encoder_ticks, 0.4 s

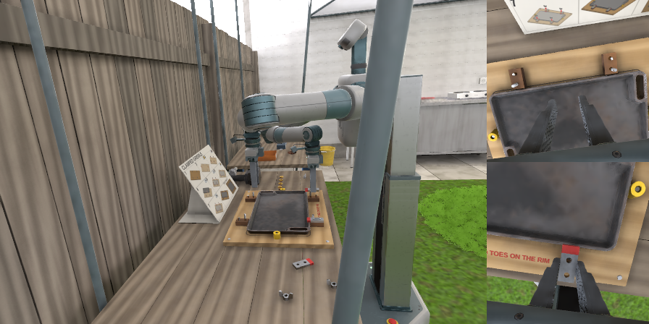R joints 67 -1 -101 133 -115 98 133, 254 60 863, 0 0 -100, 1 -100 0, 27. L joints 94 40 -107 121 85 -76 -99, 505 177 935, 0 -1 -100, 0 -100 1, 38. Torso joints 750. Base. Camera 299 1376 1372, 20 -94 -27, -98 -18 -8
2806,2042,895,3557,745,3165,3561,27,3117,2507,830,3426,3012,1186,921,38,750,0,0,2048

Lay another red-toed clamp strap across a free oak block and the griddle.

2796,2047,881,3549,726,3157,3553,19,3117,2507,830,3426,3012,1186,922,38,750,0,0,2048
